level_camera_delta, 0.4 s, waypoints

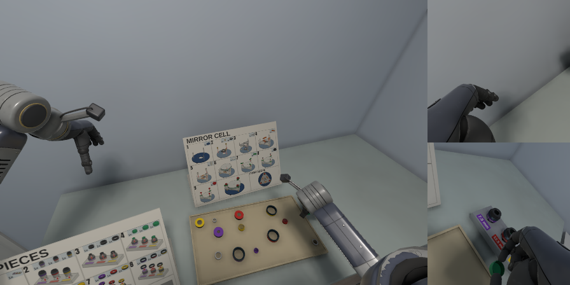R 347 634 377, -1 100 0, 80 0 60, 9, tips 18 29 107, 18 63 108, 7 44 68, -9 41 61, -21 40 55. L -332 352 382, 0 100 0, 24 0 -97, 96, tips 15 12 123, 21 -106 124, 4 -106 125, -13 -107 122, -28 -104 102. Base. Camera 716, 0 63 78, 100 0 0

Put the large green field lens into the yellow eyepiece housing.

R590500490500528500497t500501499i501497499m500500501r500499501l500500500 L500500500500500500500 B500500500
